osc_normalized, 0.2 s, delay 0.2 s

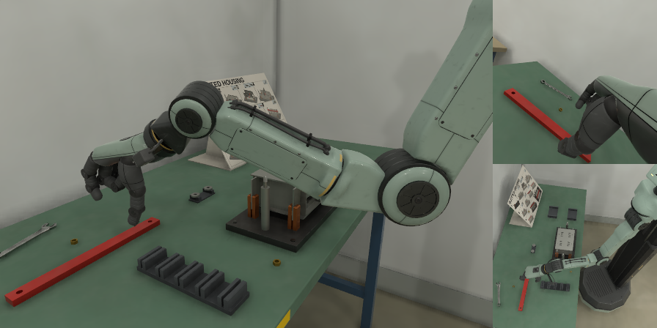R 732 -38 108, 27 -9 -96, 90 -33 29, 48, tips 20 7 149, 20 95 141, 8 53 90, -13 48 80. Base. Camera 427 523 390, 9 -94 -33, -100 -9 -2

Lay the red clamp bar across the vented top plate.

[0.091, 0.014, -0.162, 0.054, 0.127, -0.076, 0.51, 0.015, 0.046, -0.063, 0.000, 0.000, 0.000, 0.000, 0.000, 0.000, 0.000, 0.000, 0.000, 0.000, 0.000, 0.000]
